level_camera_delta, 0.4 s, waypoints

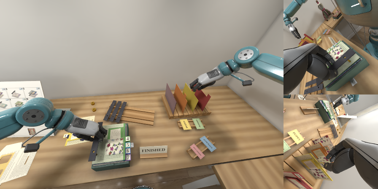R 304 359 420, -1 94 35, -99 3 -13, 13, tips 15 33 124, 21 61 126, 4 61 126. L -192 429 177, 3 100 2, -99 3 -10, 21, tips 14 -28 124, 21 -64 125, 5 -64 126. Base. Head -7 44. Camera 551, 0 69 72, 100 0 0

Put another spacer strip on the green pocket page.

R500500500t500500500i500501500m500500499 L500501500500500500485t501495499i500502499m499502499 B500500500
